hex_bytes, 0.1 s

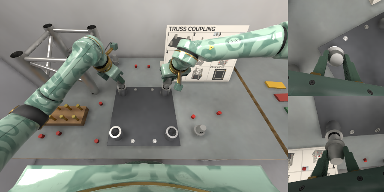R 120 413 366, -7 94 34, -98 0 -18, 33. L -122 413 367, 25 93 26, 75 -2 -66, 33. Base. Head 0 57. Camera 544, 0 84 54, 100 0 0

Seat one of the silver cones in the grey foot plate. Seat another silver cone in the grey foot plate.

82680086E800800800FEE7D57FF870800800800C9E800800800800800
